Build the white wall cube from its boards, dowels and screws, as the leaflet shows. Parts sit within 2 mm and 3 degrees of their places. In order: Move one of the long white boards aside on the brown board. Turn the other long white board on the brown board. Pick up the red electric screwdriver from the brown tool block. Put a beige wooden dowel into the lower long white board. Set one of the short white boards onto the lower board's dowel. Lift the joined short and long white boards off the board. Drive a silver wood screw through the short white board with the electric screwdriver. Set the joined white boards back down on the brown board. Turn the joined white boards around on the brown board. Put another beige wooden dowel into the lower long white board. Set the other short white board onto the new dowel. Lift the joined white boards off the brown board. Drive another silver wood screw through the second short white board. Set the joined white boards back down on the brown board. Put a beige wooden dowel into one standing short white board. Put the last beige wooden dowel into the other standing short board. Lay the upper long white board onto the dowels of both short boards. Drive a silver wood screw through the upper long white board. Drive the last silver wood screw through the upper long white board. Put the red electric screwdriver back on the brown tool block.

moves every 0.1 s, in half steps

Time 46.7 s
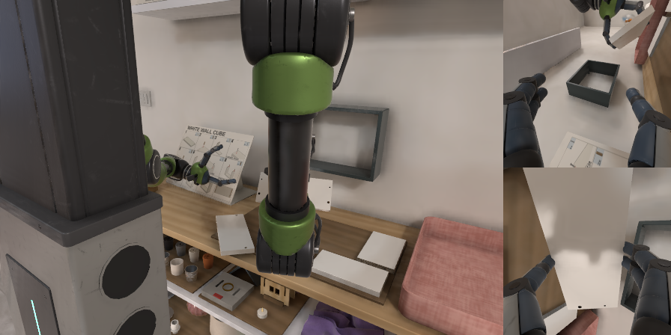C518 R535592479514567573522426563093t500445645i512555646m488555646e517576372 L477585524587460472539591489118t500568645i512433647m488433647e422567459

R490484490501564561500
R490484490497562562500
R489484492491562563500
R489486492485562562500
R489486492479560561500
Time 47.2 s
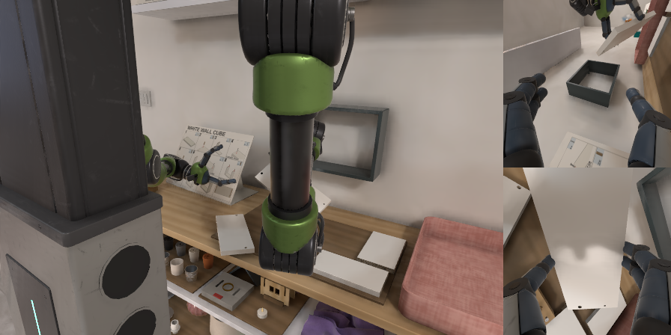C518 R532589478514575565574449543093t500445645i512555646m488555646e519576373 L477585524587460472539591489118t500568645i512433647m488433647e422567459

R491488494473560558500
R491490494468560555500
R491494496461560550500
R491498496453560544500
R492504499447560537500
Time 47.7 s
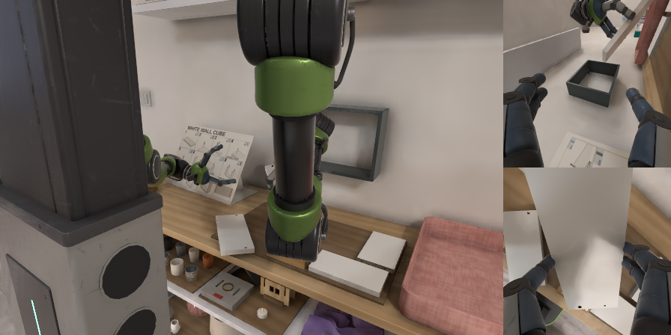C518 R530588477506591541598488512093t500445645i512555646m488555646e523573382 L477585524587460472539591489118t500568645i512433647m488433647e422567459

R494512501442560528500
R497520504445562521500
R499526506452564516500
R503534505466572510500
R507540505481578507500
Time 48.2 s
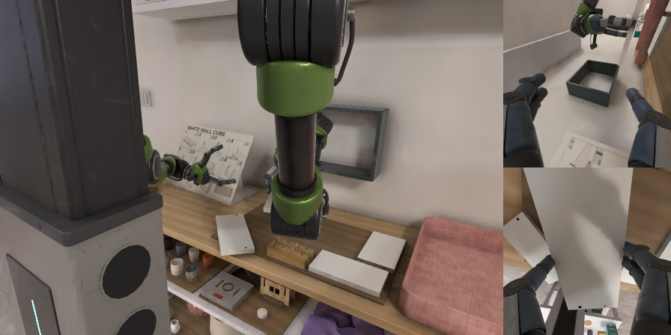C518 R530593477501600505595501470093t500445645i512555646m488555646e525569392 L477585524587460472539591489118t500568645i512433647m488433647e422567459

R509550506491584503500
R513558506498588502500
R517564509500590500500
R520574512502590500500
R524580514502588500500
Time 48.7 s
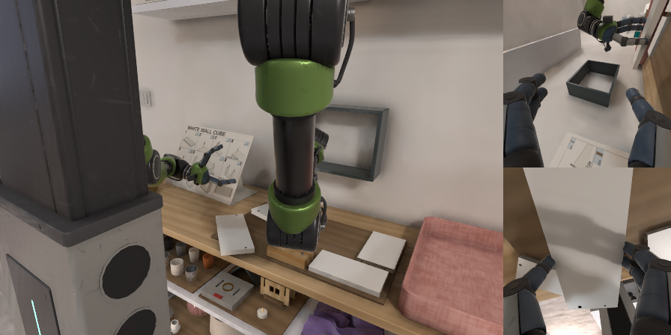C518 R532605479500600499562500421093t500445645i512555646m488555646e522572385 L477585524587460472539591489118t500568645i512433647m488433647e422567459

R528586515502584498500
R526584513502570498500
R521578510502554498500
R513564504502532498500
R506552501502516498500
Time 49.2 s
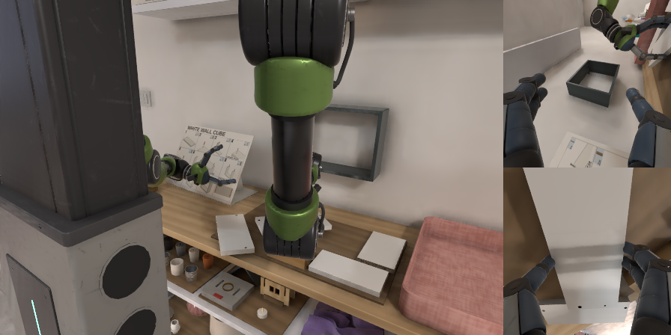C518 R537621482499600499520500402093t500445645i512555646m488555646e521573381 L477585524587460472539591489118t500568645i512433647m488433647e422567459

R502536498
R500524498
R500512498
hold
hold
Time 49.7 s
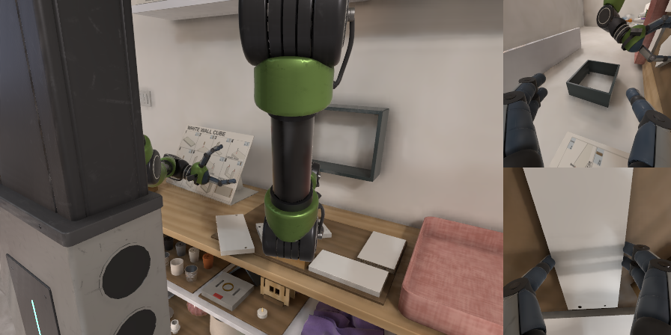C518 R537627482500600500518500402093t500445645i512555646m488555646e521574380 L477585524587460472539591489118t500568645i512433647m488433647e422567459

hold
R501498496
hold
R501498496500502500500t500531497i500473499m500475499
R500498498t500509501i500492501m500493501
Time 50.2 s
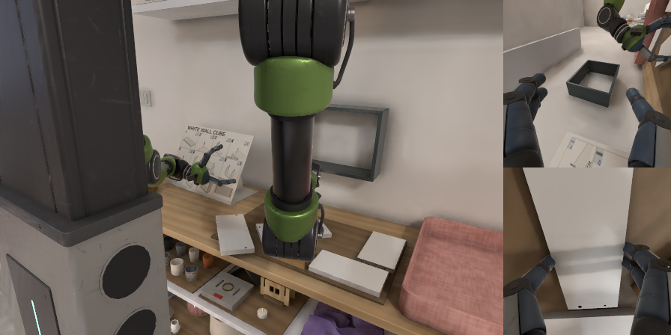C518 R537627482500600500518500402093t500445645i512555646m488555646e520574380 L477585524587460472539591489118t500568645i512433647m488433647e422567459

Rt500499500i500501500m500501500
Rt500498500i500502500m500502500
Rt500497500i500503500m500503500
Rt500496500i500504500m500504500
Rt500488500i500511500m500511500
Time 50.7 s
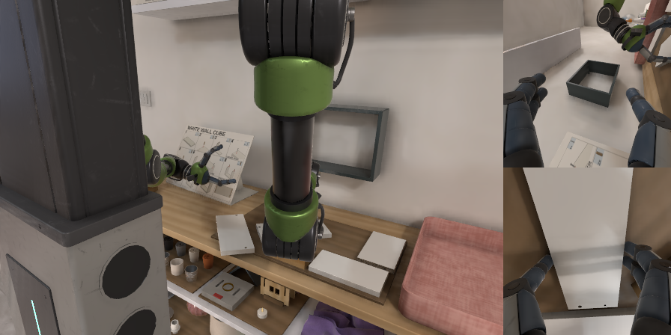C518 R537627482500600500517500401102t500441645i512559646m488559646e520574380 L477585524587460472539591489118t500568645i512433647m488433647e422567459

Rt500490500i500509500m500508500
Rt500494500i500505500
hold
R501498496
R501488496
R500474498
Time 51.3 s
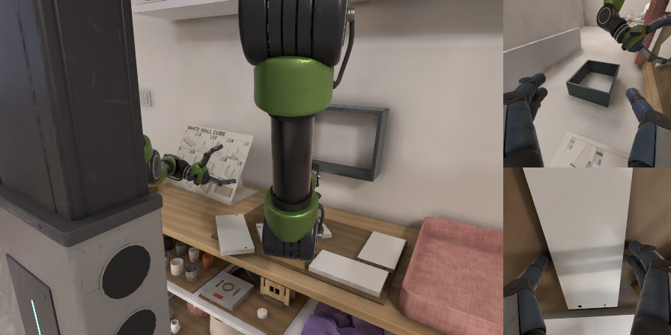C518 R537627482500600500517500401119t500431645i512568646m488567646e520574380 L477585524587460472539591489118t500568645i512433647m488433647e422567459

R500454498
R500442498
R500444498
R500456498
R501472496
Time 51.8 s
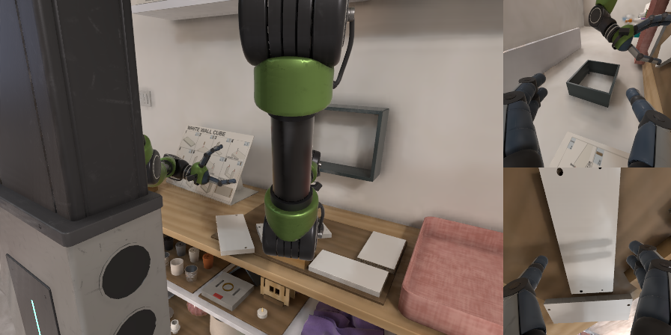C518 R537617482500600500517500401119t500431645i512568646m488567646e521573381 L477585524587460472539591489118t500568645i512433647m488433647e422567459

hold
hold
hold
R503498496t500502500i500498500m500499500 L498496498502500502500t500499500i500501500m500501500
R510496488t500510500i500490500m500490500 L489488502503496505500t500490500i500509500m500509500
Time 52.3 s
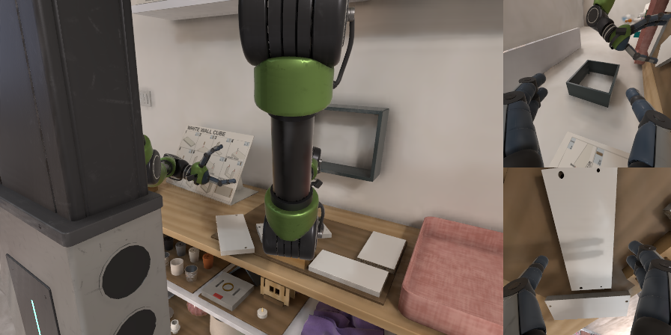C518 R537616482500600500517500401117t500433645i512566646m488566646e521573381 L477585524587460472539592490117t500567645i512434647m488433647e422567459

R521494471504502499500t500513500i500487500m500487500 L474474508508492512500t500487500i500512500m500512500
R542488445507506495500t500513500i500487500m500488500 L448452519514486523500t500488500i500512500m500512500
R563484418509508494500t500513500i500487500m500488500 L423432531521480532500t500488500i500512500m500512500
R579478398508506489500t500513500i500487500m500487500 L401416541527474541500t500489500i500512500m500512500
R588478386508504487500t500513500i500487500m500488500 L388412547532472548500t500490500i500507500m500507500
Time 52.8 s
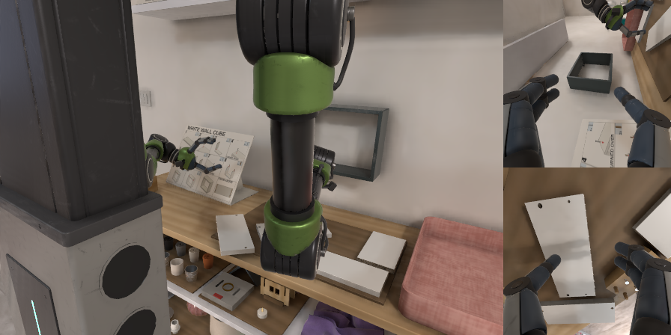C518 R547613469504600505514504401075t500454645i512546646m488546646e520576371 L465575530596481479521598505078t500548645i512453647m488453647e418569455

R593476380505500483500t500512500i500487500m500488500 L379414553535472553500t500498500i500502500m500502500
R595478379504496480500t500512500i500488500m500488500 L374418555536474557500t500493500i500506500m500506500
R595476379502492478500t500512500i500488500m500488500 L370426558538474560500t500500501i500502500m500502500
R595478377500488476500t500512500i500488500m500488500 L368434558540476562500t500501500
R595476377499486473500t500512500i500488500m500488500 L365444559541480564500t500502500
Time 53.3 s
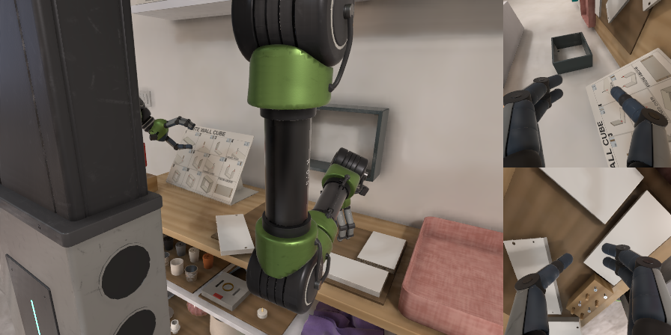C518 R566609446517598508519505402039t500472645i512528646m488529647e516578355 L439561542597523497478593530072t500545646i512456647m488456647e410565460

R593476377497482471500t500512500i500488500m500488500 L365454561541482568500
R595476379495480471500t500503499i500498499m500497499 L363466561538484572500
R595478379495476469500t500515495i500489497m500488497 L363478563538486574500
R590480382495476469500t500501500i500499500m500498500 L363492563535490575500
R585480391497476471500t500512496i500490498m500490498 L365504563533492577500
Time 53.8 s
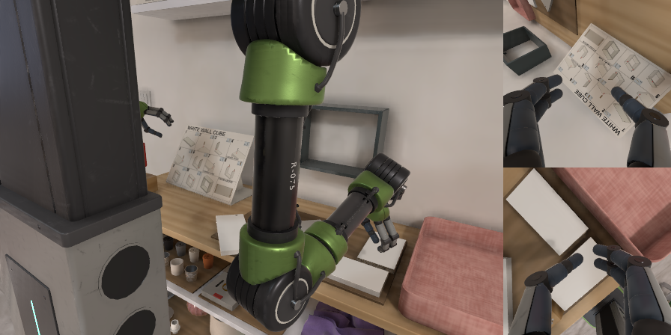C518 R585604422535593511533498406016t500485644i512517645m488517645e509578348 L411557556575564518436561547072t500545646i512456647m488456647e404559469

R567484412496480475500t500496503i500501502m500501502 L367518561531494577500
R550488436497484481500t500505499i500496499m500495499 L369530560529496576500
R529494461t500494503i500503502m500503502 L376538557525498576500
Ri500502501m500502501 L385544553520498571500
L409540543514500557500
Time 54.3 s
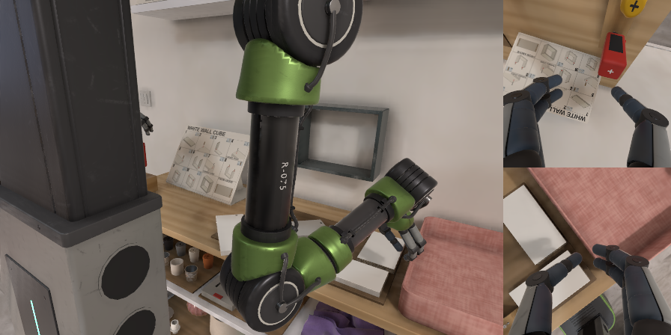C518 R594602412543589513541494409016t500483645i512516646m488517647e506578347 L385564568535588533416515552072t500545646i512456647m488456647e403557470

L435532531511500543500
L464520518
L484512507504500513500
hold
hold
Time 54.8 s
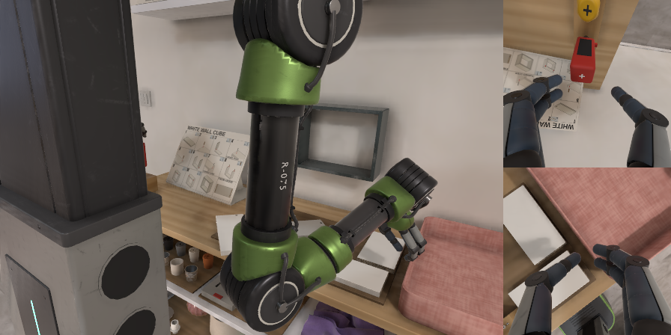C518 R594602412544589513541493409018t500482646i512517646m488517647e506578347 L378568571523591536415501552072t500545646i512456647m488456647e404558470

hold
L503498496
hold
hold
R501502496
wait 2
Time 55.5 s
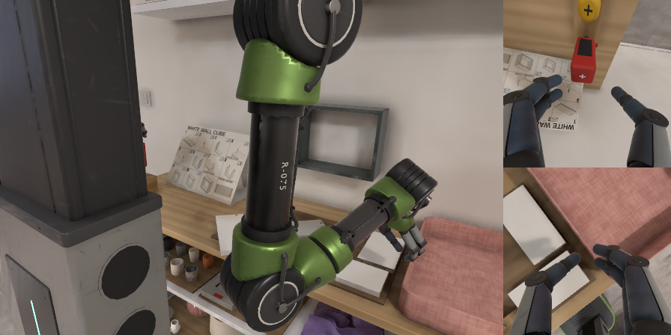C518 R594602412544589513541493409018t500482646i512517646m488517647e506578347 L378568571522591536415500552072t500545646i512456647m488456647e404558470

hold
L507506497
L511518498
L517540497
L517558497502502502500
L513572496
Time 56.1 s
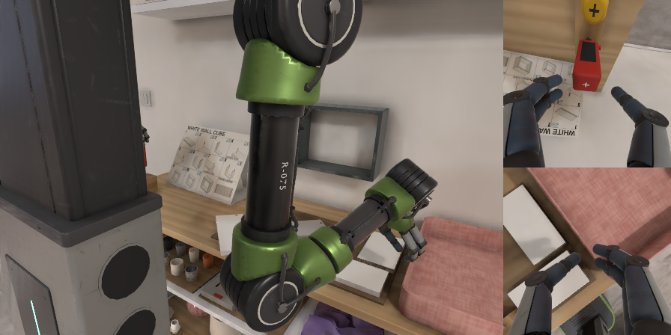C518 R594602412543589513541493409018t500482646i512517646m488517647e506578347 L381574571522591536415500552072t500545646i512456647m488456647e406560468

L507580497
L503574496500500500500
L501566496
L500550498
L500534498
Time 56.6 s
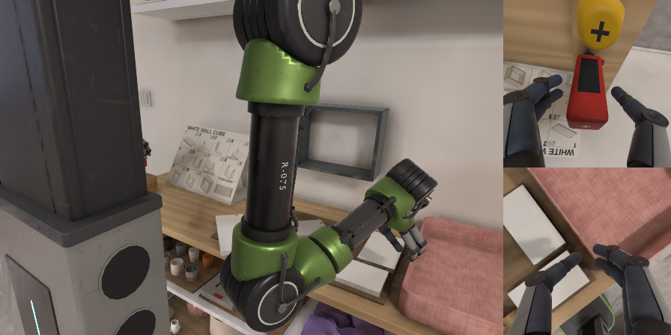C518 R594602412544589513541493409018t500482646i512517646m488517647e506578347 L381588571522591536415500553072t500545646i512456647m488456647e408563463

L500520498
L501508496
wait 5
L500496498
hold
hold
Lt500495500i500505500m500505500
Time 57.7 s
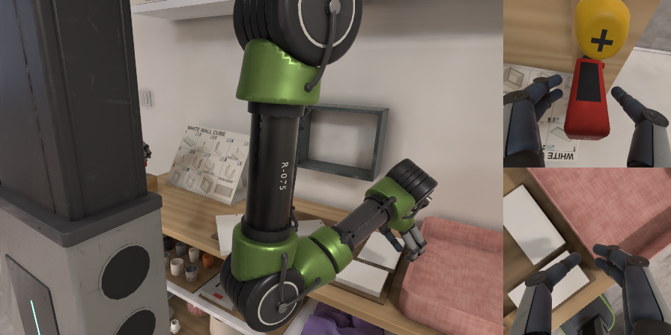C518 R594602412543589513541493409018t500482646i512517646m488517647e506578347 L381590571522591536415500553072t500545646i512456647m488456647e408564463

hold
Lt500495500i500505500m500505500
Lt500495500i500505500m500505500
Lt500495500i500505500m500505500
Lt500495500i500505500m500505500
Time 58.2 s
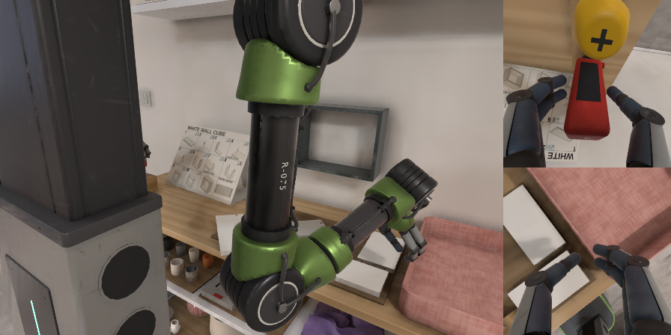C518 R594602412543589513541493409018t500482646i512517646m488517647e506578347 L381590571522591536415500553058t500538646i512463647m488463647e408564463

Lt500495500i500505500m500505500
Lt500495500i500505500m500505500
Lt500495500i500505500m500505500
Lt500494500i500505500m500505500
Lt500494500i500505500m500505500
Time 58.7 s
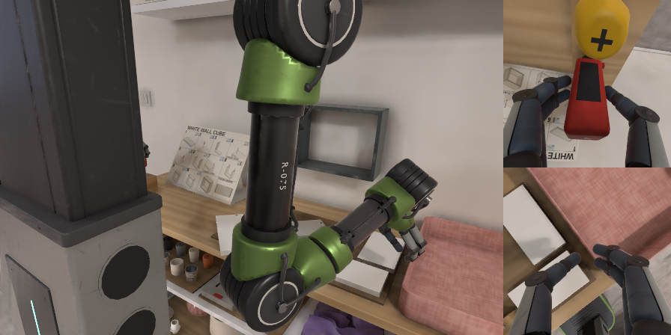C518 R594602412543589513541493409018t500482646i512517646m488517647e506578347 L381590571522591536415500553043t500530646i512470647m488470647e408564463

Lt500494500i500505500m500505500
Lt500499500i500505500m500501500
Lt500486495i500510497m500511497
Lt500472488i500521493m500521493
Lt500462480i500529488m500530488
Lt500464482
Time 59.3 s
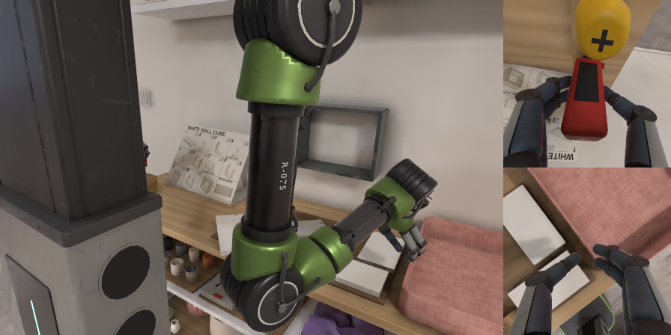C518 R594602412543589513541493409018t500482646i512517646m488517647e506578347 L381590571522591536415500553035t500525644i512473647m488472646e408564463

Li500530488
Lt500466483m500531488
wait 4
L500494498
hold
hold
L501488496
L501478496
L501464496
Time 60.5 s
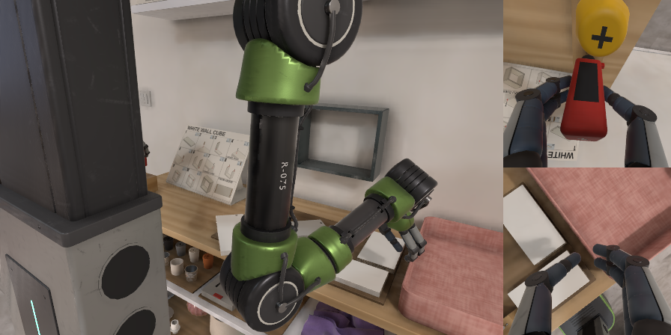C518 R594602412544589513541493409018t500482646i512517646m488517647e506578347 L381589571522591536415500553035t500525644i512473647m488472646e408563463

L501450496
L501436496
L501428496
L500424498
L500426498
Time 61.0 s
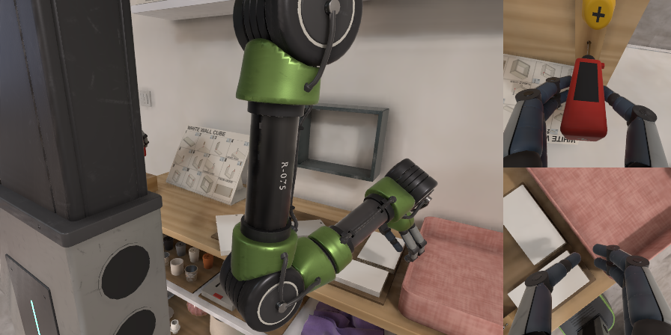C518 R594602412544589513541493409018t500482646i512517646m488517647e506578347 L381577571522591536415500552035t500525644i512473647m488472646e407561466

L500430498
L501434496
L501446496
L501460496
hold
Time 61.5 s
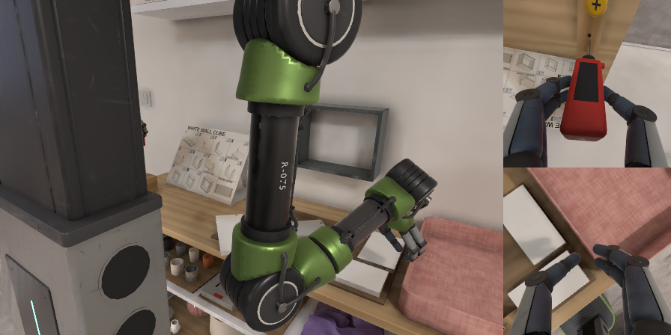C518 R594602412544589513541493409018t500482646i512517646m488517647e506578347 L381567571522591536415500553035t500525644i512473647m488472646e406558470

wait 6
L501496496
hold
hold
L513496484
L530496471500502500500
L559496445500504502500
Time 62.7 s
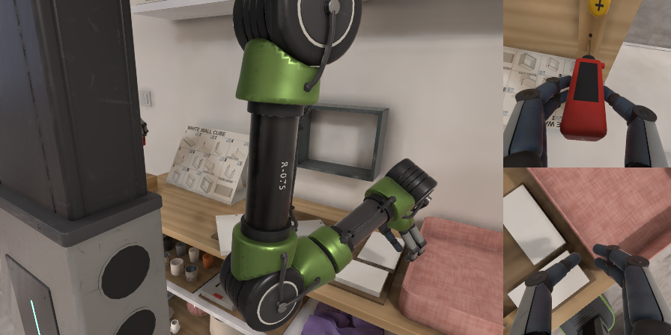C518 R594602412544589513541493409018t500482646i512517646m488517647e506578347 L383566570522591536415500553035t500525644i512473647m488472646e406559469

L585496424500506502500
L607498403499510504500
L617498393497514504500t500466484i500531487
L622498388497518506500
L622498388495522505500
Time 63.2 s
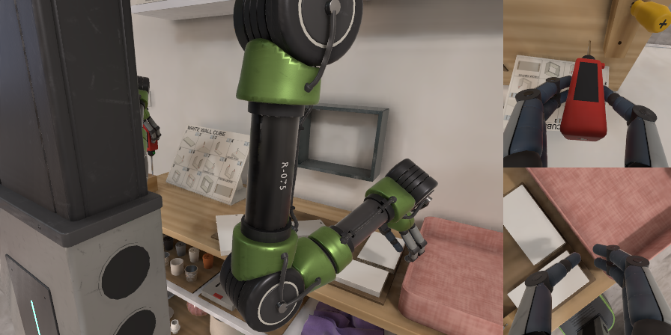C518 R594602412543589513541493409018t500482646i512517646m488517647e506578347 L402566553522591534419498558035t500525644i512473646m488472646e416568456

L624500388495526505500
L624500388495528505500
L624500388495530507500
L624498388495534507500
L624498388493538507500
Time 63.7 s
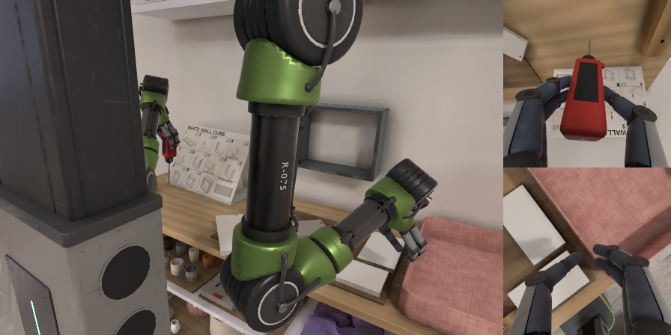C518 R594602412544589513541493409018t500482646i512517646m488517647e506578347 L427567531523593527431496573035t500525644i512473646m488472646e424575440

L624500388493540507500
L624500388493542507500
L624500388493544507500
L624500388493548505500
L623500390493550505500
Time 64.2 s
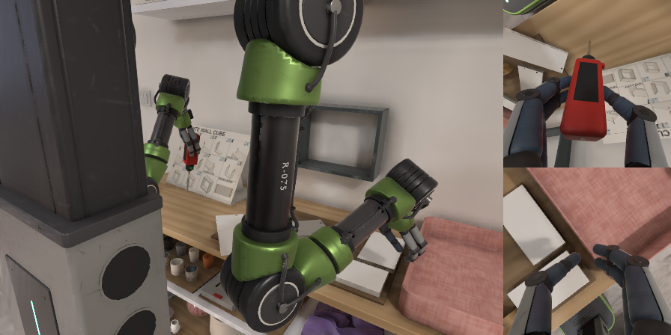C518 R594602412543589513541493409018t500482646i512517646m488517647e506578347 L451567509524596517455496589035t500525644i512473646m488472646e427577428

L623500390491554503500
L623500390491556503500
L623500390492558501500
L623500390492560499500
L621500390492562497500
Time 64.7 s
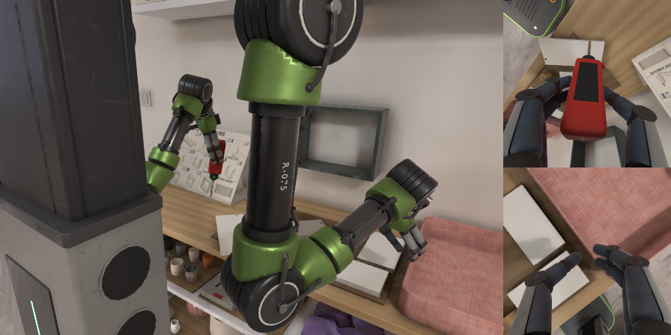C518 R594602412543589513541493409018t500482646i512517646m488517647e506578347 L476568488525597503490500600035t500525644i512473646m488472646e429578422

L623500390491564494500
L623500390491566492500
L623500390491568492500
L623500390492570488500
L623500390490572486500t500467485
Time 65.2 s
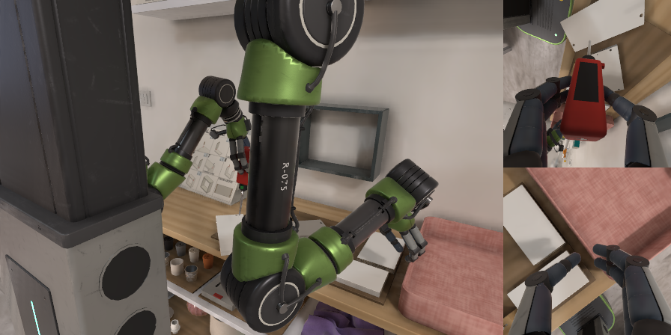C518 R594602412543589513541493409018t500482646i512517646m488517647e506578347 L501568466526596486534504594035t500525644i512473646m488472646e433577422

L621502392491572484500
L616504397491570482500
L597514414493558482500
L573524434493546484500
L544528459496528489500
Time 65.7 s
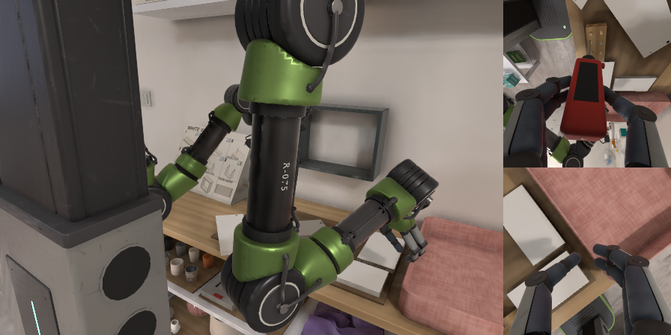C518 R594603412543589513541493409018t500482646i512517646m488517647e506578347 L522571447526592470571503570035t500525644i512473646m488472646e438577422

L522526478
L508516491
hold
hold
R498498500
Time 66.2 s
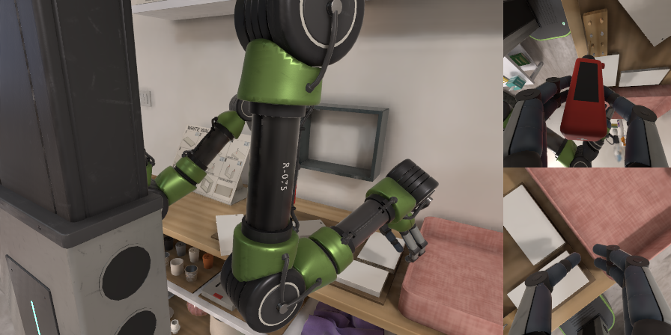C518 R594602412543589513541493409018t500482646i512517646m488517647e506578347 L525574444526591467576502565035t500525644i512473646m488472646e437577421

hold
hold
hold
L496498499
L494500501
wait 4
L498500500
